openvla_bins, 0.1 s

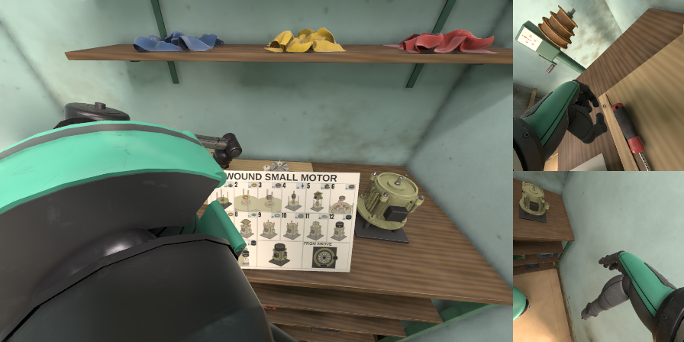R 421 245 -137, 1 77 64, 76 -42 50, 96, tips 15 -12 123, 21 106 124, 4 106 125, -13 107 122, -28 104 102. L -188 60 728, -2 82 57, 100 7 -5, 5, tips 18 -32 106, 18 -62 108, 6 -43 74, -10 -40 66, -22 -39 59. Base. Head 57 39. Camera 587, -1 -77 -63

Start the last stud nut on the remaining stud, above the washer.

128 128 128 128 128 128 255 128 128 128 128 128 128 128 128 128 128 128 128 128 128 128 120 136 130 127 124 127 13 128 128 128 128 128 128 128 128 128 128 128 128 128 128 128 128 128 128 128 128
